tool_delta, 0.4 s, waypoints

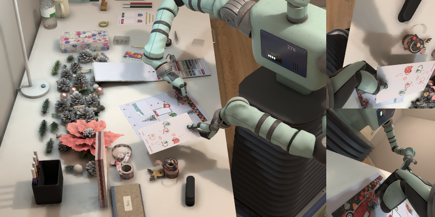R 82 1283 1594, 28 94 -21, 57 -34 -75, 0, tips 18 37 68, 14 40 105, 5 37 63. L 95 1207 1343, -90 19 40, -24 -97 -8, 0, tips 13 -35 104, 18 -40 105, 3 -42 104. Camera 1300, 0 64 77, 100 0 0

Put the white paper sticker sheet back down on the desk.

R460499479t500500500i499500500m500500500 L500500500t506464476i496527483m501511493
